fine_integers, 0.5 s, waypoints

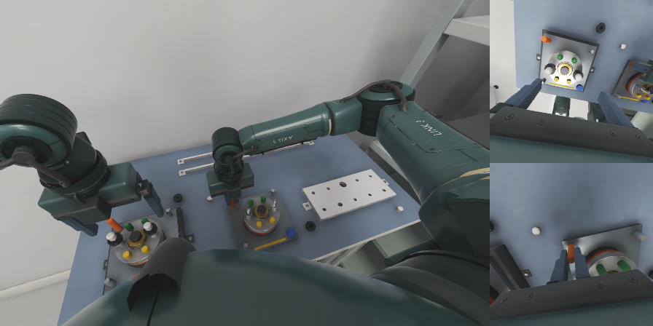R 392 -82 49, 0 0 -100, -1 -100 0, 13. L 330 134 190, 0 -1 -100, -1 -100 1, 107. Base. Camera 104 -25 528, 64 -21 -74, -32 -95 0
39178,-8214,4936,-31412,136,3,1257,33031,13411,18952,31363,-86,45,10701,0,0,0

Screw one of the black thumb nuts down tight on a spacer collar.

39176,-8212,6334,-31406,140,9,2757,33030,13413,18951,31363,-86,45,10701,-6,-8,0
